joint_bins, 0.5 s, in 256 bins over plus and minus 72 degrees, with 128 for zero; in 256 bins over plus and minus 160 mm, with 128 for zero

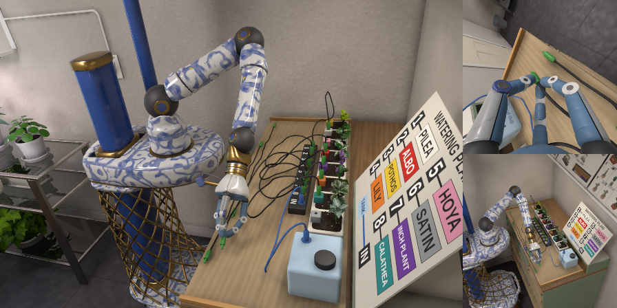R joints -28 61 -59 132 26 0 -122, 355 -319 64, -4 -75 -66, 3 66 -75, 6, tips 0 -17 148, 7 5 147, -6 5 146. Torso joints 582. Base. Camera 622 -910 661, -31 81 -50, 95 29 -11

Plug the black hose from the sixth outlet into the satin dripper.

129 108 121 129 118 138 120 8 128 134 124 120 123 122 137 124 122 128 128 128 128
